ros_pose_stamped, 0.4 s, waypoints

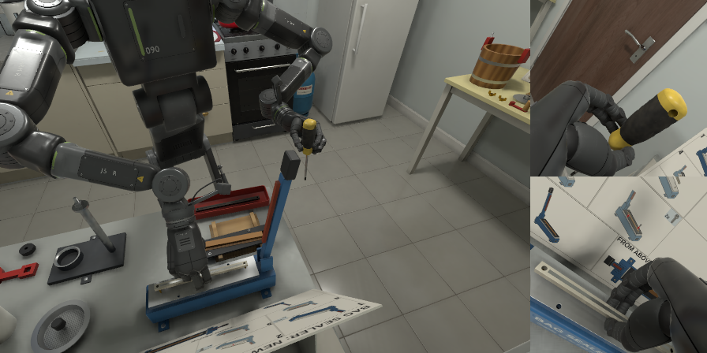R 548 -149 89, 1 -1 -100, 97 -24 1, 8, tips 15 35 124, 23 58 125, 7 58 125, -10 42 56, -22 41 51. L 444 218 237, 81 -55 -20, -56 -83 0, 20, tips 15 -29 124, 24 -63 125, 6 -65 125, -10 -43 56, -22 -42 51. Base. Camera 877 -176 659, -63 38 -68, 52 85 -1
right_pose: {position: {x: 0.5482, y: -0.1494, z: 0.0890}, orientation: {x: 0.786, y: 0.618, z: 0.000, w: 0.005}}
right_gripper: {position: 0.0077}
right_thumb: {thumb_x: 0.0153, thumb_y: 0.0350, thumb_z: 0.1239}
right_index: {index_x: 0.0235, index_y: 0.0579, index_z: 0.1251}
right_middle: {middle_x: 0.0068, middle_y: 0.0576, middle_z: 0.1251}
right_ring: {ring_x: -0.0100, ring_y: 0.0419, ring_z: 0.0562}
right_little: {little_x: -0.0217, little_y: 0.0413, little_z: 0.0508}
left_pose: {position: {x: 0.4436, y: 0.2181, z: 0.2370}, orientation: {x: 0.742, y: -0.225, z: 0.603, w: 0.186}}
left_gripper: {position: 0.0201}
left_thumb: {thumb_x: 0.0148, thumb_y: -0.0288, thumb_z: 0.1243}
left_index: {index_x: 0.0237, index_y: -0.0628, index_z: 0.1245}
left_middle: {middle_x: 0.0058, middle_y: -0.0650, middle_z: 0.1249}
left_ring: {ring_x: -0.0100, ring_y: -0.0427, ring_z: 0.0560}
left_little: {little_x: -0.0219, little_y: -0.0420, little_z: 0.0506}
base: {forward: 0.0000, left: 0.0000, turn_left: 0.000}

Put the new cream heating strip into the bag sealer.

right_pose: {position: {x: 0.5484, y: -0.1491, z: 0.0850}, orientation: {x: 0.786, y: 0.618, z: 0.000, w: 0.006}}
right_gripper: {position: 0.0000}
right_thumb: {thumb_x: 0.0160, thumb_y: 0.0455, thumb_z: 0.1208}
right_index: {index_x: 0.0228, index_y: 0.0539, index_z: 0.1237}
right_middle: {middle_x: 0.0063, middle_y: 0.0527, middle_z: 0.1229}
right_ring: {ring_x: -0.0105, ring_y: 0.0415, ring_z: 0.0568}
right_little: {little_x: -0.0213, little_y: 0.0413, little_z: 0.0507}
left_pose: {position: {x: 0.4433, y: 0.2180, z: 0.2373}, orientation: {x: 0.742, y: -0.226, z: 0.603, w: 0.186}}
left_gripper: {position: 0.0057}
left_thumb: {thumb_x: 0.0166, thumb_y: -0.0457, thumb_z: 0.1194}
left_index: {index_x: 0.0227, index_y: -0.0557, index_z: 0.1225}
left_middle: {middle_x: 0.0061, middle_y: -0.0578, middle_z: 0.1226}
left_ring: {ring_x: -0.0101, ring_y: -0.0429, ring_z: 0.0560}
left_little: {little_x: -0.0214, little_y: -0.0416, little_z: 0.0509}
